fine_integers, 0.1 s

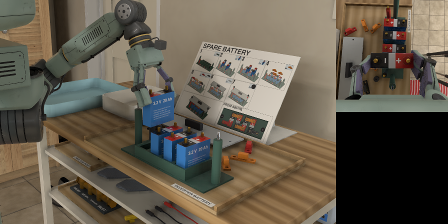R 593 -65 179, 2 -46 -89, -100 -3 -1, 90. Base. Camera -85 -820 471, 65 69 -31, 73 -68 2
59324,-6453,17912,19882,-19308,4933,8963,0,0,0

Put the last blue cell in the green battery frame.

58784,-5867,14401,19471,-19609,4700,7723,-11,14,0
